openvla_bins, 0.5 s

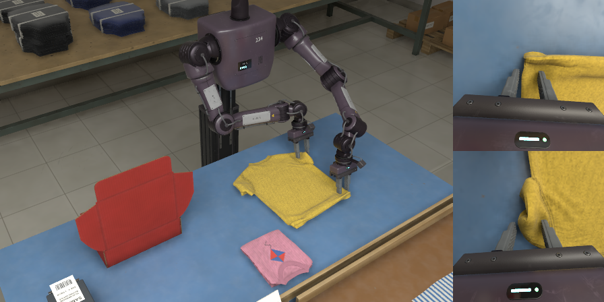R 341 11 2208, 15 93 34, -83 31 -47, 44. L 478 156 2021, 8 91 42, -83 29 -48, 32. Base. Camera 1350, -1 -80 -60

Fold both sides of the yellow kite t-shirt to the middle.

128 129 128 128 128 128 102 127 129 128 128 128 128 75 128 128 128
